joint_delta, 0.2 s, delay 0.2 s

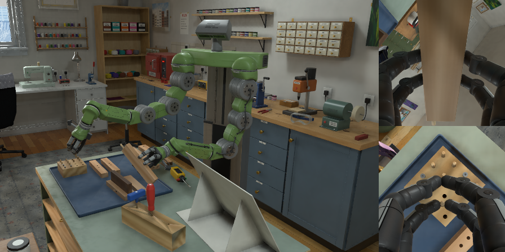R joints 14 35 35 40 122 110 -76, 682 -447 128, 20 -44 -88, -92 -39 -1, 0, tips 18 -7 146, 18 6 146, -18 11 146, -18 -10 146. L joints -29 3 11 93 108 41 86, 670 13 165, 100 2 -4, 1 63 77, 42, tips 18 30 145, 18 -29 145, -18 -29 145, -18 30 145. Torso joints 681. Base. Camera 1688 1002 747, -78 -56 -28, -58 81 2

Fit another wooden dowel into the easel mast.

R465553574440460698456501t500502499i500497498m500496498r500505498 L500500500500500500499485t500453475i501560451m501560451r501438459 B500500500
